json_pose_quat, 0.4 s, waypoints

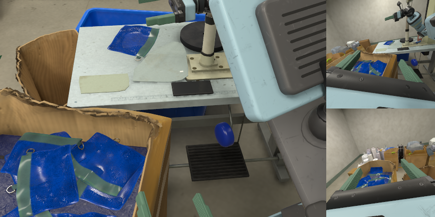R 452 -442 399, 99 13 -7, 13 -99 2, 110. L 439 69 290, 19 -98 -7, -89 -14 -42, 110. Camera 483 382 841, -7 -71 -70, -100 9 0
{"right": {"position": [0.452, -0.442, 0.399], "rotation": [0.039, -0.729, -0.053, -0.682], "gripper": 0.110}, "left": {"position": [0.439, 0.069, 0.290], "rotation": [0.309, 0.450, -0.577, 0.608], "gripper": 0.110}}

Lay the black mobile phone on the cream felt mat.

{"right": {"position": [0.453, -0.442, 0.397], "rotation": [0.039, -0.729, -0.054, -0.681]}, "left": {"position": [0.439, 0.069, 0.323], "rotation": [0.310, 0.450, -0.576, 0.608]}}
